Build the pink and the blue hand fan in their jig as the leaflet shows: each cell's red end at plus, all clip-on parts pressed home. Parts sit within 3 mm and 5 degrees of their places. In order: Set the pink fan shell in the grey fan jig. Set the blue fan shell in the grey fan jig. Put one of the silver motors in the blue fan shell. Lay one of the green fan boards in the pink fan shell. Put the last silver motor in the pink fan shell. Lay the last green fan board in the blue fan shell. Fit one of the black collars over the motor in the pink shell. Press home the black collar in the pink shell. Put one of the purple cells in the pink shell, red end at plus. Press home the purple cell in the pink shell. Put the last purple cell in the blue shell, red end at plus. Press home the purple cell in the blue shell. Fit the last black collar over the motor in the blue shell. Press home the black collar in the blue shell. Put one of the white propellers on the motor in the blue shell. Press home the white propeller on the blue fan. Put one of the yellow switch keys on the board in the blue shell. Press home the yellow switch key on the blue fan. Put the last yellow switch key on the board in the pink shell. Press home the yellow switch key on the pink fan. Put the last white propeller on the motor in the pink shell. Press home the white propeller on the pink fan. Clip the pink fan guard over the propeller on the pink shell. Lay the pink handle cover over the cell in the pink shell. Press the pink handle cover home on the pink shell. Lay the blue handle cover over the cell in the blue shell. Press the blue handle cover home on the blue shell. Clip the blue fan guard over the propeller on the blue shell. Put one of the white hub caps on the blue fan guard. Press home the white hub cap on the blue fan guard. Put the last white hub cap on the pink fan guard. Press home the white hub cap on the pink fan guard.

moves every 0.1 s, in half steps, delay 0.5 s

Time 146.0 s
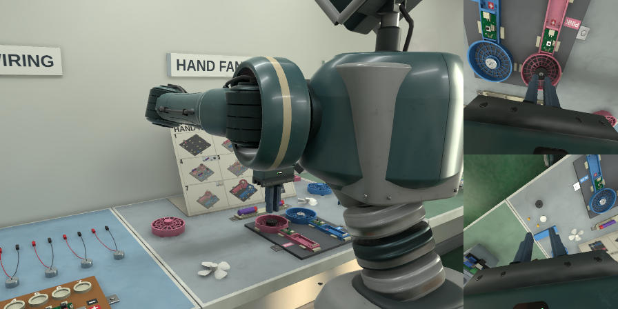C512 R613553515500600499404500473032e679505478 L530591486500600500416500446012e464518456

R401534495496542502500e421496546 L428424477500510500500
R401534495496544502500 L414440474498510500500
R404536497496544502500 L404460471498510502500
R402538499496544502500 L397476469500510502500
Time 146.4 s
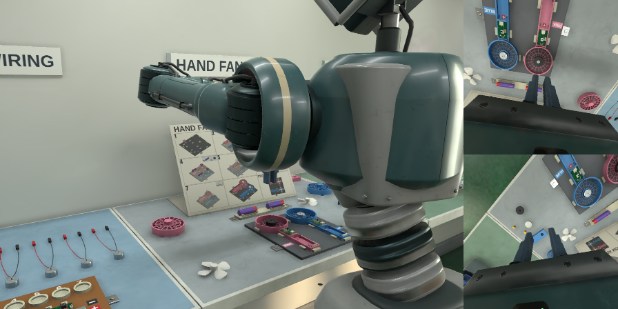C512 R596560514501600497400500491032e666502490 L528572486500600500414500450012e461506453

R402534499496544504500 L395488470500510500500e447508408
R402534497496544504500 L393496470498510500500
R404536497496542504500 L393500470498510500500
R404536497496540504500 L396502472500508500500
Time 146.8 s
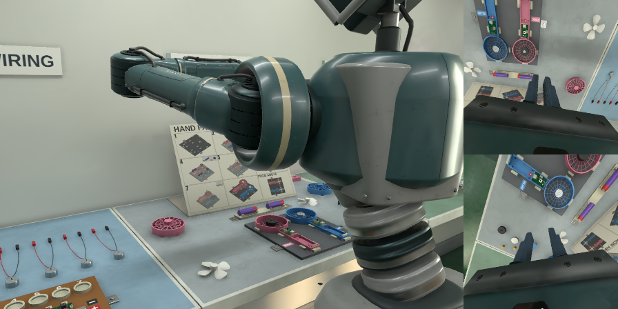C512 R572569513499600494403501526032e648502501 L511554480501600500410501457012e450500440

R402536497498538504500e412516502 L400500471500506502500
R402538499498536504500 L412500474500506502500
R408538501498532502500 L430500481
R418538498498524502500 L449500486
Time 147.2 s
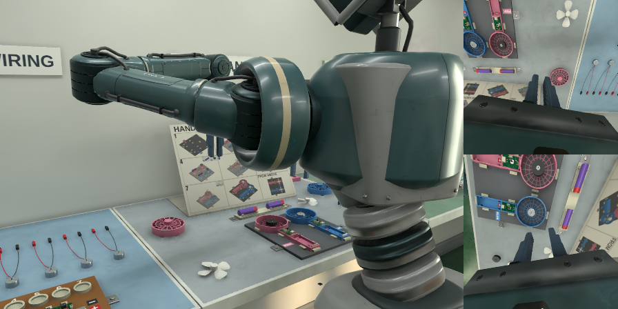C512 R551576512495599491417501556032e629506506 L489551473501600500407501464012e439502420

R434534499500516502500 L465500491
R452528500500510502500 L479500493
R470520500 L492500499
R484514501502502502500 L498500500
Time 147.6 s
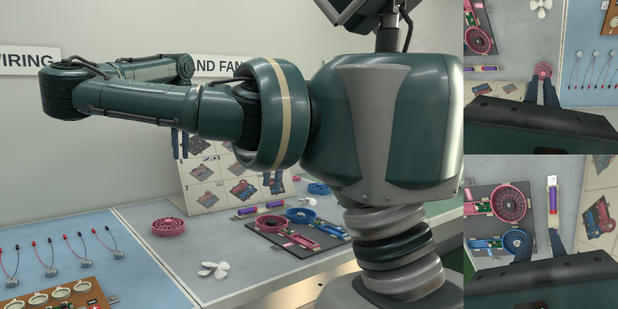C512 R530585511490599491436500577032e610510507 L468551467501600500405501469012e434507402

R494510502
R500504500500500500500
L500500500
R500500500
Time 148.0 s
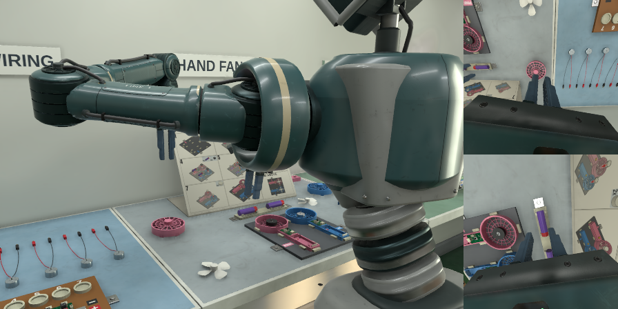C512 R516591510489599492445501583032e595516504 L462551465500600500405500469012e433509397

hold
hold
R498512498
R498524498
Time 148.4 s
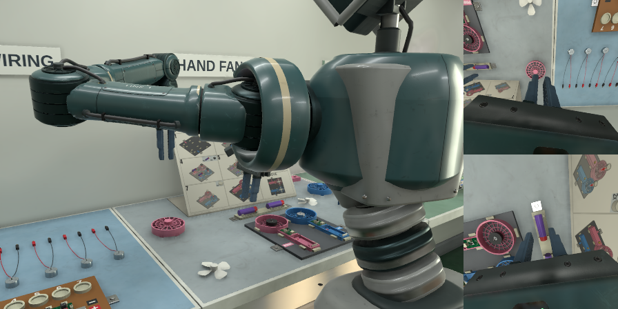C512 R515593510488599493445500584032e593518503 L462551465500600500405500469012e433509396

R498536500
R500540500
R500534500
R500522500
R500512500
hold
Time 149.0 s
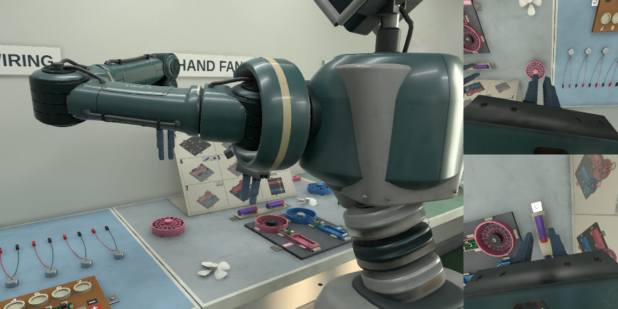C512 R515595510488599492445500583032e593519502 L461551465500600500405500469012e433509396

R500502500
hold
hold
hold
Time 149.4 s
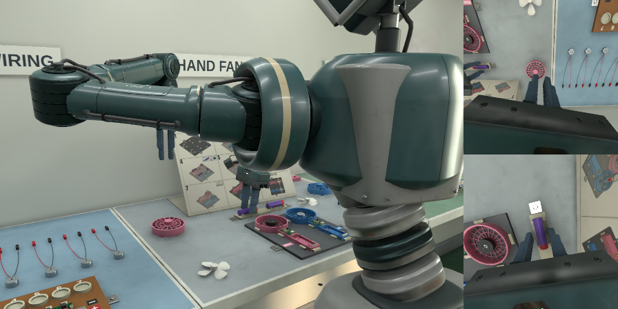C512 R515602510488599492445500583032e592524502 L461551465500600500405500469012e433509396

R500500500500500500482
hold
hold
hold
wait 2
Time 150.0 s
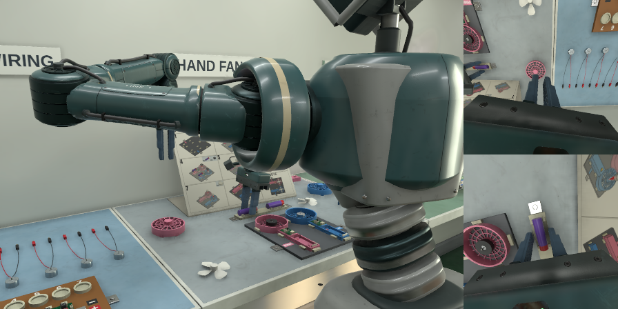C512 R515603510488599492445500583032e591524502 L462551465500600500405500469012e433509396

R500490498500500500496
R500470498500498500500
R509458483500486500500
R527460458500468500500
R538472441500454500500
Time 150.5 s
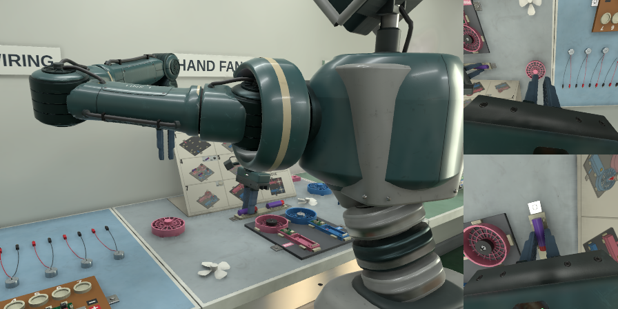C512 R515603510488599492445500583017e591524502 L461551465500600500405500469012e433509396

R541482435500446500500
R537490437500442500500
R536494441500442498500
R536498443498442498500
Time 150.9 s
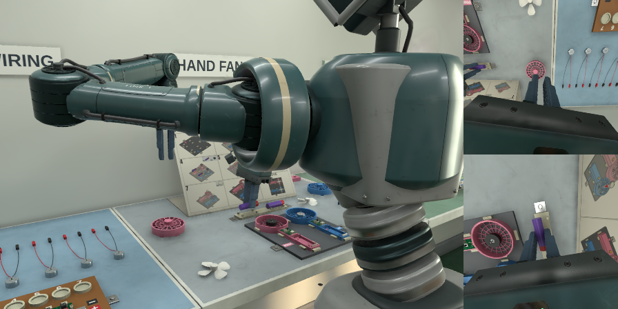C512 R516597507489599492439500579017e593521503 L461551465500600500405500469012e433509396

R536500445498442498500e512492505
R534500447500444500500e508490501
R532500447500444500500
R534500445500442500500
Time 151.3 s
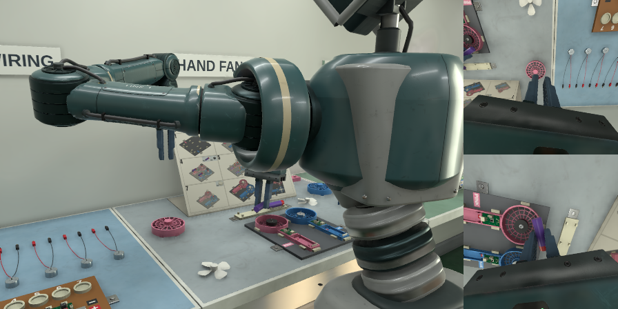C512 R525593494493599488412499548017e601517505 L462551465500600500405500469012e433509396

R536502443500442500500
R540504439500444500500
R539504437500446498500
R538506441500454498500
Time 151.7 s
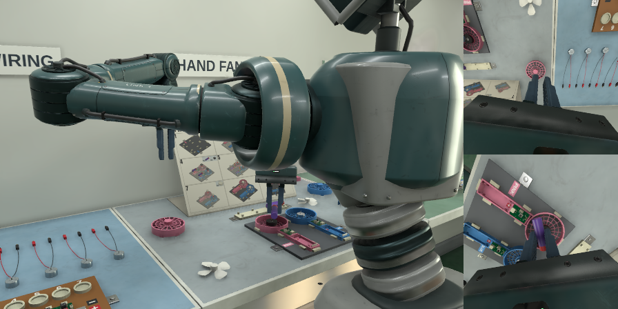C512 R533593482499599486400500507017e603515506 L461551465500600500405500469012e433508396

R530510450500466500500
R523512464498480500500
R512510479500492500500
R505508490500498500500
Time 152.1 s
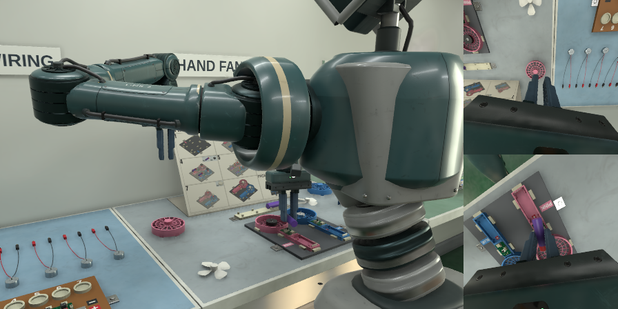C512 R541594470504599487406499465017e604515506 L461551465500600500405500469012e433508396

R502504496
hold
R500500500
hold
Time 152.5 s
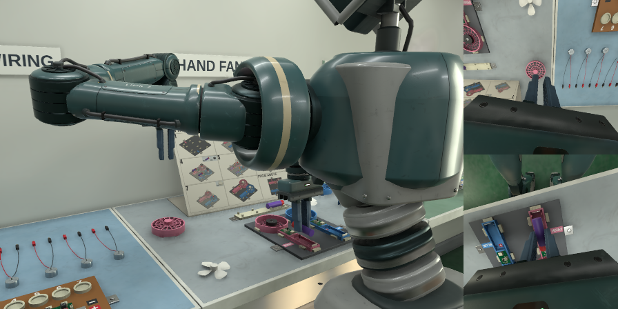C512 R548595460507599488416499445017e603515506 L462551465500600500405500469012e433508396

hold
R502506500
R502512500
R502516500
R502518500498498498500
R500516500
R498510500500500500500
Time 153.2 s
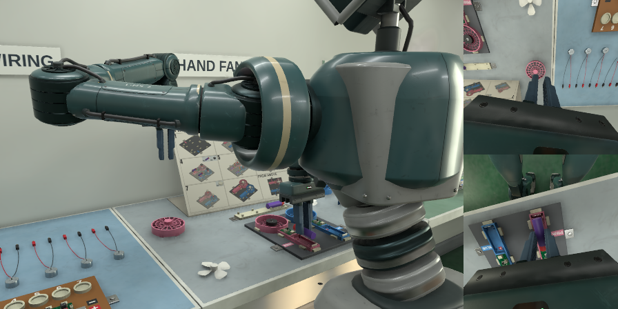C512 R548596459507599488417499445017e603516506 L461551465500600500405500469012e433508396

R500506500
R500504500
hold
R500502500
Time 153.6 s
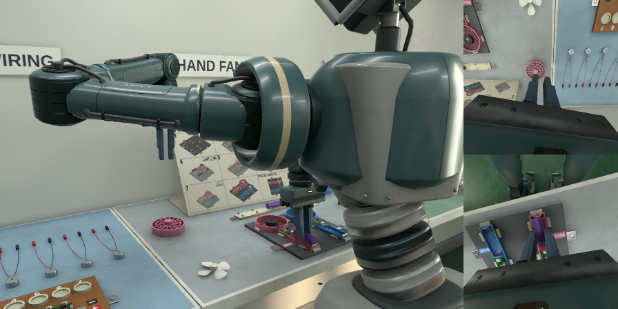C512 R549600459508599487417500444017e603518506 L462551465500600500405500469012e433508396

hold
hold
R500502500500500500510
R500502500500500500509
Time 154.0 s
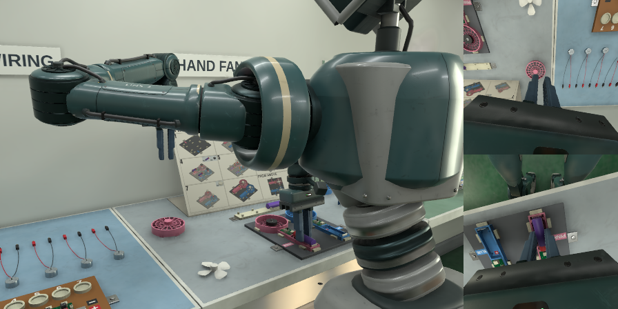C512 R548601459508599487417500444017e603519505 L462551465500600500405500469012e433508396

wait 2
R502498500
R502490500
R500480500504500502500e500476502
R500476500511500507500
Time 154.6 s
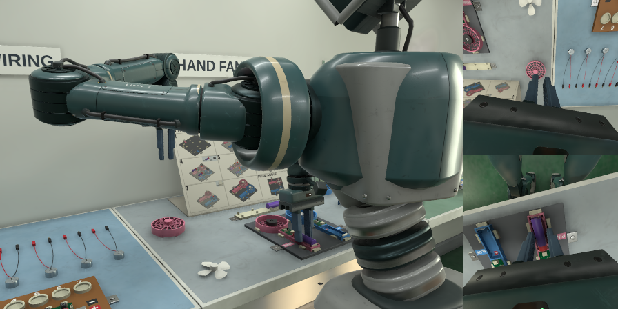C512 R548601459508599487417499444026e602519505 L461551465500600500405500469012e433508396

R502480500515500509500
R502490500517500511500
R502496500513500509500
hold
R500500500
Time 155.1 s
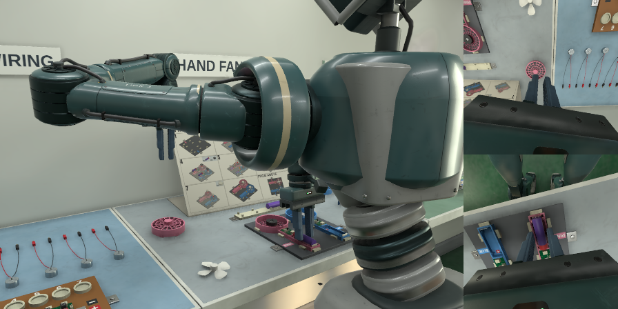C512 R549599459507599488417500444026e602517506 L462551465500600500405500469012e433509396

hold
hold
R500500500500500500474
hold
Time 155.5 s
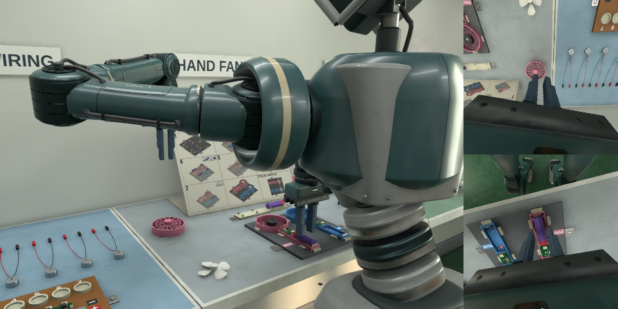C512 R549596459500600499417499444026e602513505 L462551465500600500405500469012e433509396

hold
hold
hold
hold
R500504500
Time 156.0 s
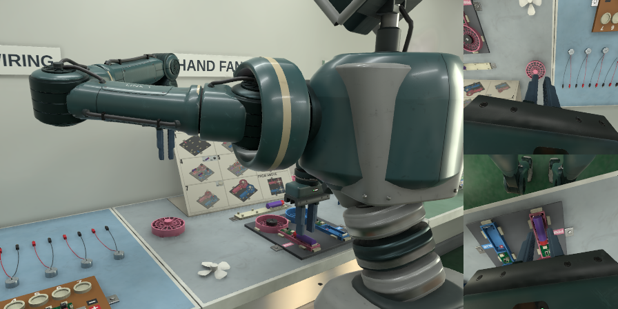C512 R549596459500600499417499444024e602513505 L462551465500600500405500469012e433509396

R500508500
R500514500
R500520500
R500522500
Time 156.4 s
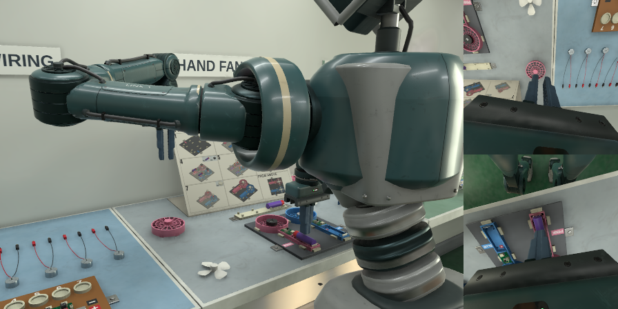C512 R549596459500600499417499444000e602513505 L462551465500600500405500469012e433509396

R502522500
R502528500500500498500
R502532500
R502534500
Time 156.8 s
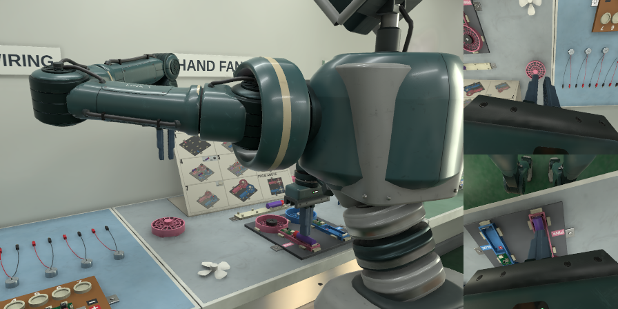C512 R549598459500600499417499444000e602514505 L462551465500600500405500469012e433509396

hold
hold
R502510500
R502488500
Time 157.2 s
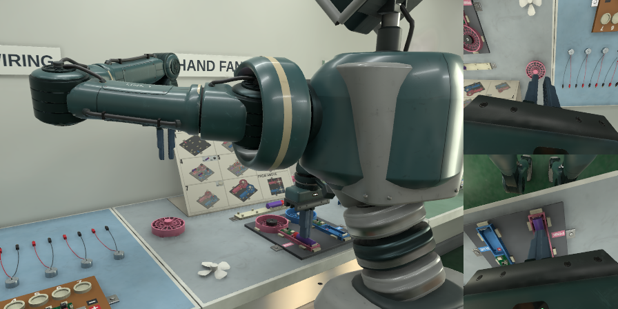C512 R549599459499600500417499444000e601515505 L462551465500600500405500469012e433508396

R502484500
hold
R500496500
hold
hold
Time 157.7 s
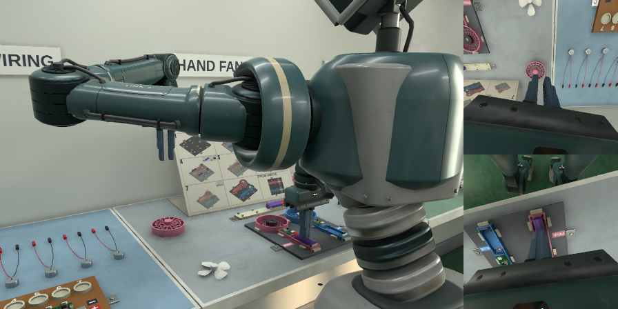C512 R549599459501600499417500444000e601515505 L461552465500600500405500469012e433509396

hold
R499486508500506500532
R497472520500514500500
R493468547500528500500
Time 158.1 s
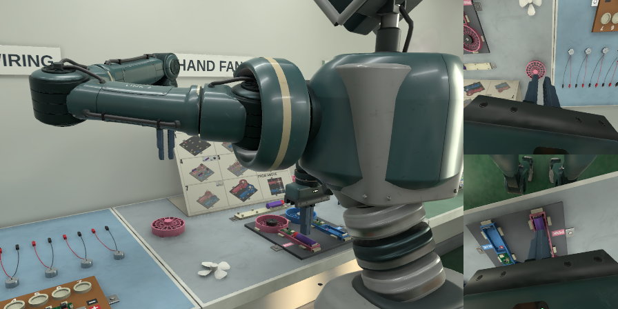C512 R549597459500600499417500444000e602514505 L462551465500600500405500469012e433509396

R489474571500542500500
R488484581500550500500
R490490579500554500500
R491494575500556500500
R489498573500558500500e514494501
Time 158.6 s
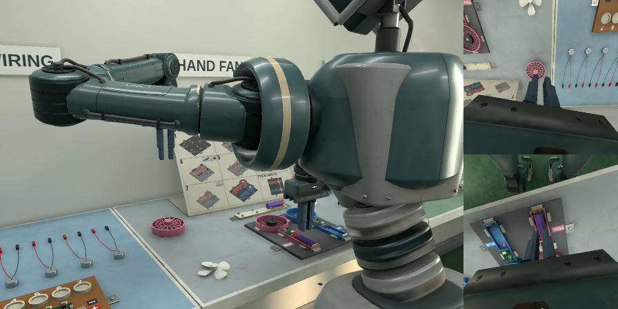C512 R549594461500600499414500448013e604512506 L461551465500600500405500469012e433509396

R491500569500558500500e512498501
R489500569502556500500e510500501
R491500569500556500500
R491500571500556500500
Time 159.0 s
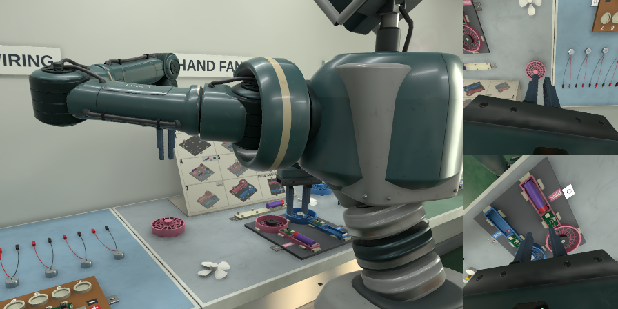C512 R546590477500600499402500481032e611510507 L461551465500600500405500469012e433509396

R489502573500556500500
R489504575502556500500
R488504579502554500500
R488506581500548502500
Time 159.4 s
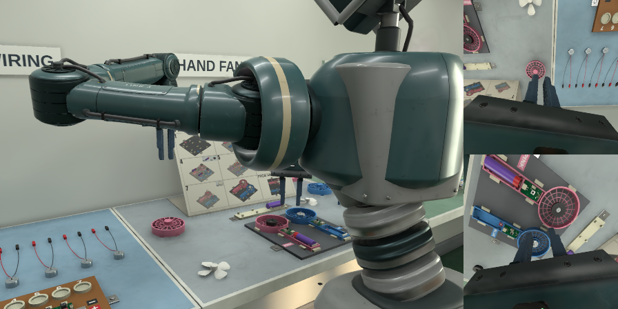C512 R543589492500600499403500524032e613510507 L461551465500600500405500469012e433509396

R491510567500536502500
R494512553500524500500
R494510533502510500500
R497510518
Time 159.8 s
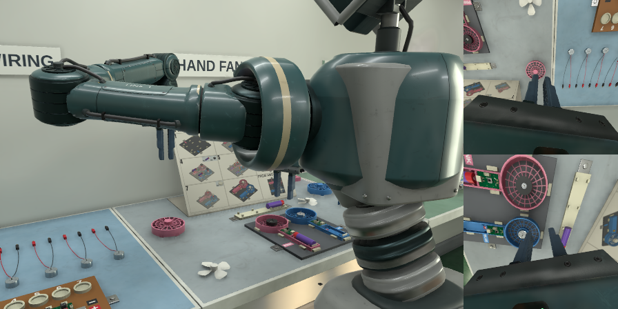C512 R541590508500600499422501562032e613512507 L462551465500600500405500469012e433509396

hold
R500504502500500500500
hold
hold
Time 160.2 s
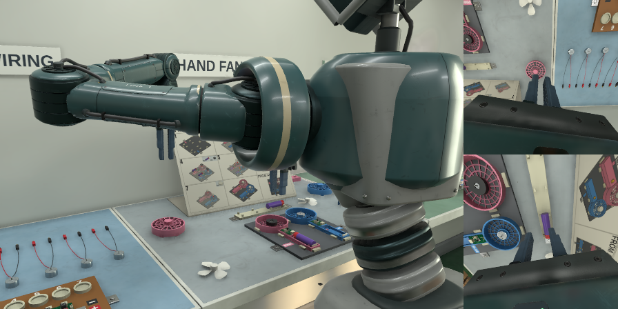C512 R538592523500600499443501582032e609515507 L462551465500600500405500469012e433509396

hold
R498510500
R496524500
R496536500500502500500
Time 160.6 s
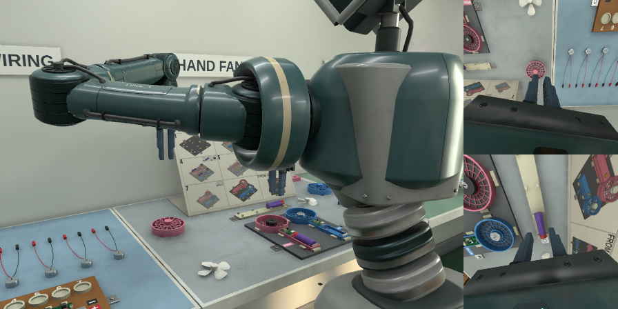C512 R538593525500600500444500583032e608516507 L462551465500600500405500469012e433509396

R498540500
R500534500
R500524500
hold
R500504498
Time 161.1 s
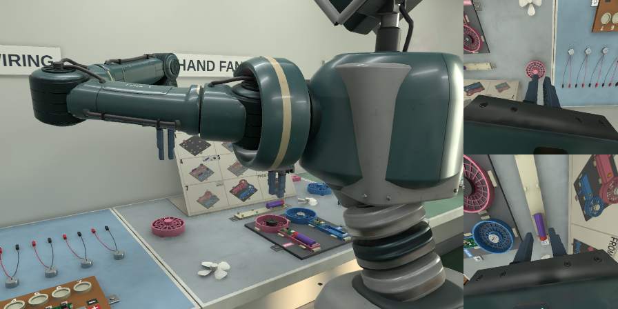C512 R538595525500600500444500583032e607517506 L462551465500600500405500469012e433509396

hold
hold
hold
R500500500500500500482
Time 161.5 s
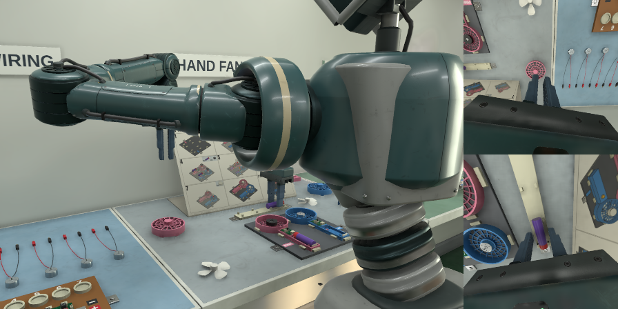C512 R537603525500600500445500583032e606521506 L462551465500600500405500469012e433509396

hold
hold
hold
hold
hold
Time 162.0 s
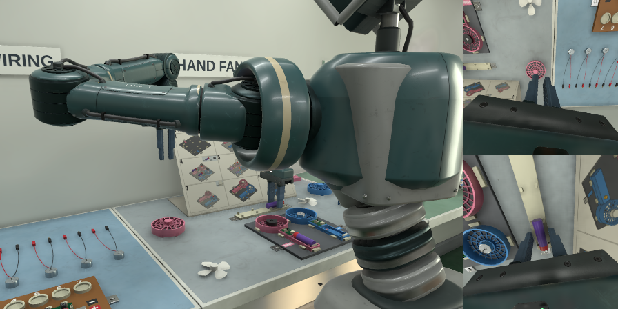C512 R537603525500600500444500583032e605522506 L461551465500600500405500469012e433509396

R500490500500500500496
R500470500500498500500
R511460485500486500500
R527460458500470500500
R540470439500454500500e550464504 Le500498500
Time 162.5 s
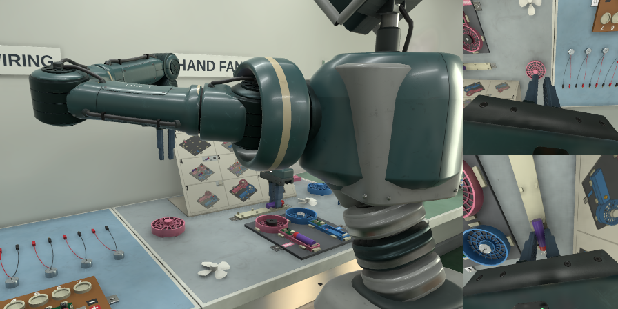C512 R537603525500600500444500583017e605522506 L461551465500600500405500469012e433509396

R541480435500446500500
R539490437500442500500
R538496441500442498500
R536498445498442498500
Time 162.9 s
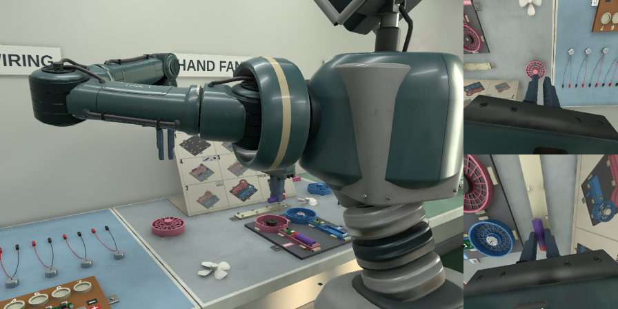C512 R539597523500600500439500579017e608519506 L461551465500600500405500469012e433509396

R534500445498442498500
R534500447500444500500
R536500447500442500500
R536500445500442500500
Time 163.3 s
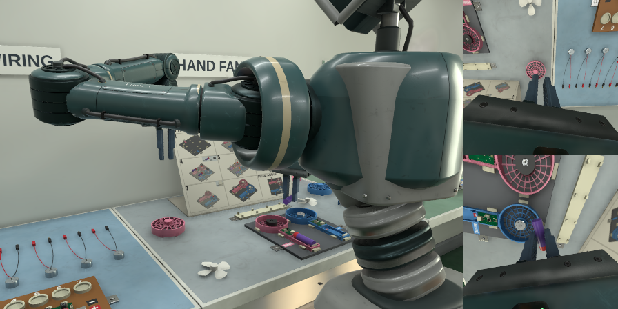C512 R548593509499600500412499548017e618513507 L461551465500600500405500469012e433508396

R536502441500442500500e522488496
R537504437500444498500
R541504435500446498500
R540506441500454500500
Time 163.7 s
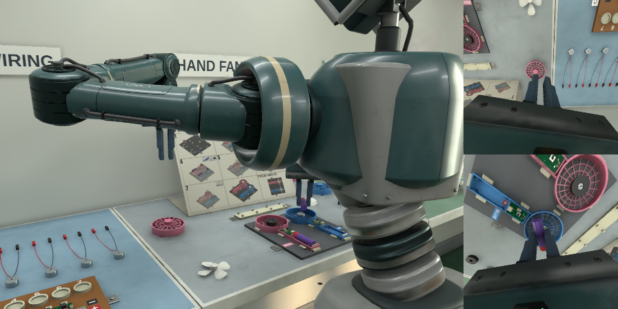C512 R556593498500600500400500507017e625511507 L461551465500600500405500469012e433508396

R533510451500466500500
R523512464500480500500
R514512477
R507508489
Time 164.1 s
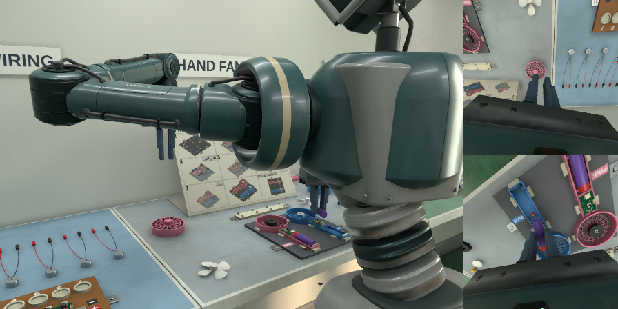C512 R564593485500600500406500465017e630510506 L461551465500600500405500469012e433508396

R502504496498500498500
hold
hold
hold
